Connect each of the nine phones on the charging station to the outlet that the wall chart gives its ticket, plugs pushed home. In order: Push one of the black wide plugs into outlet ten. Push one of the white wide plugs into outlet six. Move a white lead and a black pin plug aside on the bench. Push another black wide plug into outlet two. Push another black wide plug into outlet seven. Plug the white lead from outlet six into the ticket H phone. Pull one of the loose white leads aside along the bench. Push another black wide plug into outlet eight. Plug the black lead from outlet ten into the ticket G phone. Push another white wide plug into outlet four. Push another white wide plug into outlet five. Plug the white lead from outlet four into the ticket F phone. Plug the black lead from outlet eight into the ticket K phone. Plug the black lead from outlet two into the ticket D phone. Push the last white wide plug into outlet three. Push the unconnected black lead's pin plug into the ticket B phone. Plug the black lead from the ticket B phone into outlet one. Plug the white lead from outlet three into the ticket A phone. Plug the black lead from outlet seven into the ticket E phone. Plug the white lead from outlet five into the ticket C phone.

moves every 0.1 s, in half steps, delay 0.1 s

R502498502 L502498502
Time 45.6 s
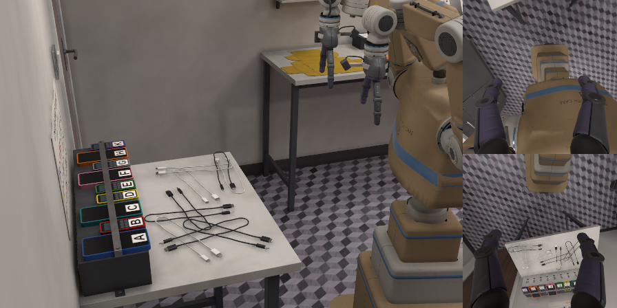C526 R569624635500600500502500400126t500426646i500574647e625578661 L592631585500600500498500600126t500575646i500426647e629573544

R504494502 L502496502
R504488500e498490502 L504488500e500490502
R504476500e498476506 L504476500e500478500
R504466502e498464506 L504466502e502466500
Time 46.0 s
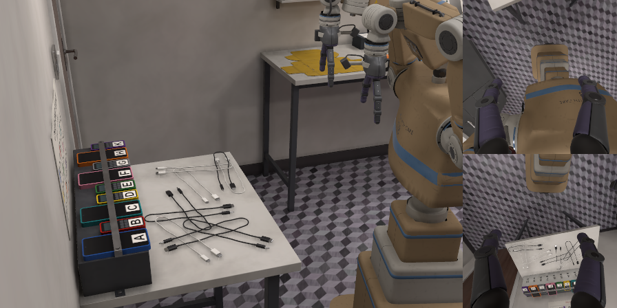C526 R570621635500600500502500400126t500426646i500574647e625576662 L592628585500600500498500600126t500575646i500426647e629570545

R502458502e498460502 L502458502e504460504
R502450502e498458500 L502448502e510454510
R502442502e500458500 L502442500e512454518
R502446502e500458500 L502446500e508456512
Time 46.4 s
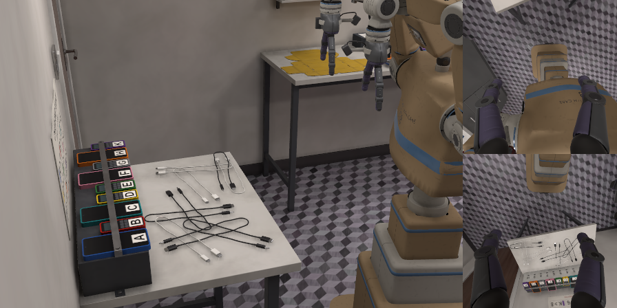C526 R570610635500600500502500400126t500426646i500574647e626567662 L592618585500600500498500600126t500575646i500426647e632561547

R502456502e498460500 L504456502e504458502
R502458500e498460500 L502458502e504458500
R502456500e498458500 L502456500e504458500
R502454502e498458502 L502454500e502458502
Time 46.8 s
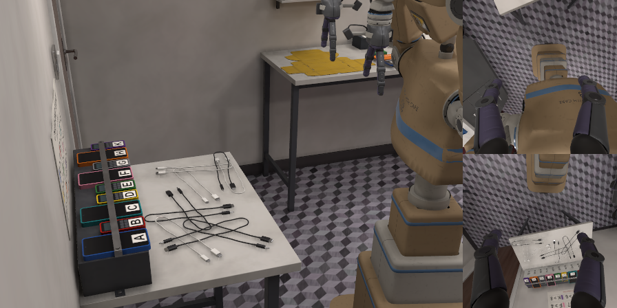C526 R570601635500600500502500400126t500426646i500574647e626557662 L592609585500600500498500600126t500575646i500426647e633551547

R504454502e498458502 L502454502e502458504
R504454502e498458502 L502454502e502458504
R502458502e498460498 L504456502e502456498
R502458502e496460498 L504458502e500458496
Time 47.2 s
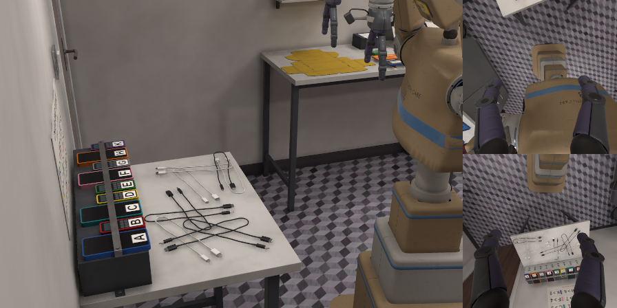C526 R570592635500600500502500400126t500426646i500574647e626548663 L592599586500600500498500600126t500575646i500426647e634541547

R502454500e498458502 L502456500e500458502
R502454500e498458502 L502454500e502458504
R502456502e498460500 L502456502e502458502
R504456502e498460500 L502456502e500458500
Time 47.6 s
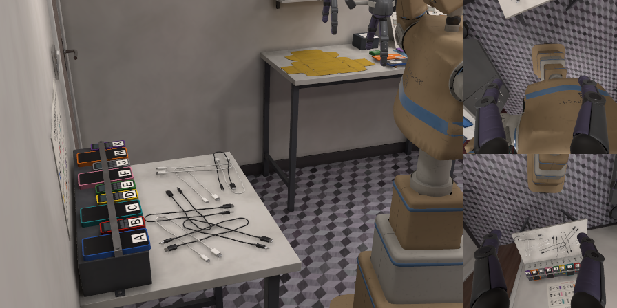C526 R569582635500600500502500400126t500426646i500574647e626538663 L592590585500600500498500600126t500575646i500426647e635532548

R504456502e498460498 L504456500e500458500
R502458500e496460498 L504458500e500458500
R502456500e496460500 L502456500e500458500
R502458502e496460496 L502458502e500458498
